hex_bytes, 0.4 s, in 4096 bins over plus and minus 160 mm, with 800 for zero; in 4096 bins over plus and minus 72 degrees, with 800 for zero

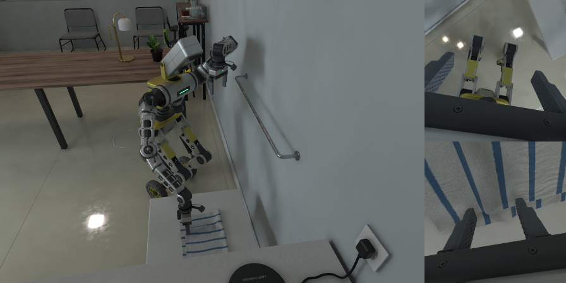R -126 1167 781, 3 99 -17, 17 -17 -97, 56. L 35 611 1282, 0 100 0, -59 0 -80, 110. Camera 1658, 0 61 79, 100 0 0

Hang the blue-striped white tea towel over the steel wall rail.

8157CC8F78008008007D28007FF800800800800000
